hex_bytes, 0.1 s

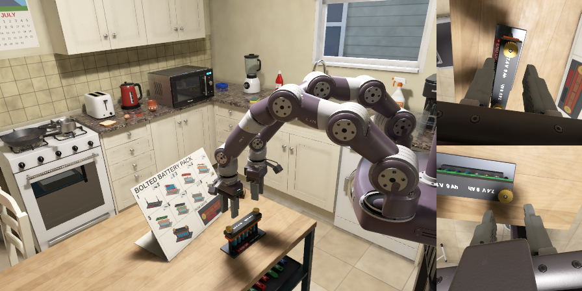R 116 651 1017, 1 100 0, 46 0 89, 39. L 6 650 910, 0 100 0, -70 1 71, 39. Base. Camera 831, -2 40 92, 100 5 0

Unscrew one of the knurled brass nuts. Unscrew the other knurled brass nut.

8097F088880080080095C80C80288B80080080095C800800800
